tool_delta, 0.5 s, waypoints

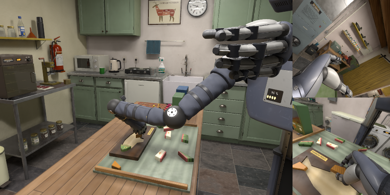R -31 460 992, 7 91 41, 99 -2 -12, 11, tips 15 29 124, 15 65 125, 7 45 62, -10 42 56, -22 41 51. L 105 -12 312, -99 1 13, 13 -12 98, 96, tips 15 12 123, 21 -106 124, 4 -106 125, -13 -107 122, -28 -104 102. Base. Camera 1358, 0 26 97, 100 -1 0

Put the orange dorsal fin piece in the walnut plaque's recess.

R495499515499499503489t501511497i501489497m500500500r500500500l500500500 L500500500 B500500500
